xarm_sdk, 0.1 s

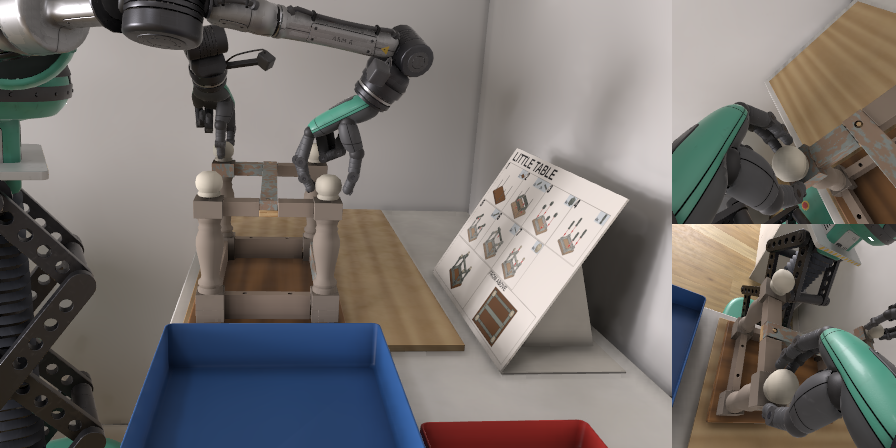R 438 -437 251, 1 -1 -100, -74 67 -1, 42, tips 16 18 124, 23 74 125, 7 77 126, -9 40 57, -21 41 52. L 375 -98 250, 0 0 -100, -41 -91 0, 43, tips 16 -16 124, 24 -76 126, 6 -74 125, -10 -40 58, -22 -40 53. Base. Camera 24 -1292 459, 43 86 -27, 90 -44 4
right.set_servo_cartesian([438.0, -437.4, 250.7, -179.3, 0.2, -132.0])
right.set_gripper_position(373)
right.move_thumb(16.4, 18.4, 124.4)
right.move_index(23.4, 74.1, 125.2)
right.move_middle(6.8, 77.1, 126.1)
right.move_ring(-9.0, 40.0, 57.0)
right.move_little(-21.5, 40.9, 51.7)
left.set_servo_cartesian([375.1, -98.0, 249.7, 179.7, 0.2, -24.4])
left.set_gripper_position(383)
left.move_thumb(15.9, -16.3, 124.4)
left.move_index(23.5, -75.5, 126.0)
left.move_middle(5.9, -73.6, 124.9)
left.move_ring(-9.7, -40.3, 58.0)
left.move_little(-21.8, -40.3, 52.8)
base.move(0.0, 0.0, 0.0)

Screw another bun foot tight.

right.set_servo_cartesian([437.5, -437.7, 251.6, -179.3, -0.2, -128.4])
right.set_gripper_position(379)
right.move_thumb(15.4, 17.4, 124.4)
right.move_index(23.3, 74.2, 125.1)
right.move_middle(6.8, 76.1, 125.1)
right.move_ring(-10.0, 40.0, 61.0)
right.move_little(-21.5, 39.9, 55.7)
left.set_servo_cartesian([374.5, -97.7, 251.0, 179.9, -0.1, -21.6])
left.set_gripper_position(381)
left.move_thumb(14.9, -18.2, 124.4)
left.move_index(23.5, -76.5, 125.0)
left.move_middle(5.9, -75.4, 124.9)
left.move_ring(-9.7, -40.3, 62.0)
left.move_little(-20.8, -38.3, 55.8)
base.move(0.0, 0.1, 0.0)
